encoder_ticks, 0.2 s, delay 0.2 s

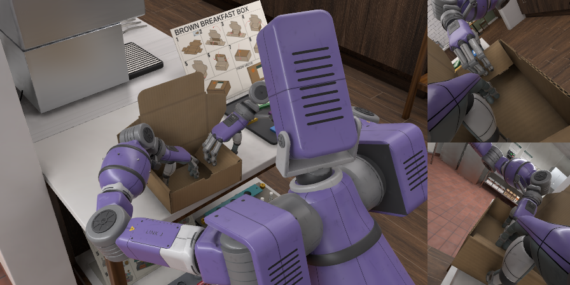R joints 92 47 -54 97 104 -69 -45, 514 -102 911, 2 19 -98, 10 98 19, 50, tips 15 18 125, 21 80 125, 4 85 126, -12 79 122. L joints 102 31 -68 82 99 -72 -48, 545 32 876, 0 -2 -100, 4 100 -2, 86, tips 15 5 124, 21 -98 125, 4 -94 125, -12 -98 121. Torso joints 353. Base. Camera -321 569 1783, 63 -48 -60, -62 -79 -2
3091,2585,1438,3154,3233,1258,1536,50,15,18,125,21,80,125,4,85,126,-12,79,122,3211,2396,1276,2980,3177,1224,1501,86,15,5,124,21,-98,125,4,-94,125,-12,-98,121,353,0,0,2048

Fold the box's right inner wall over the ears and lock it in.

3131,2558,1388,3147,3156,1208,1589,38,16,24,124,21,74,125,4,80,125,-13,78,122,3202,2395,1275,2973,3178,1228,1490,86,15,4,125,21,-98,126,4,-97,125,-12,-99,121,353,0,0,2048
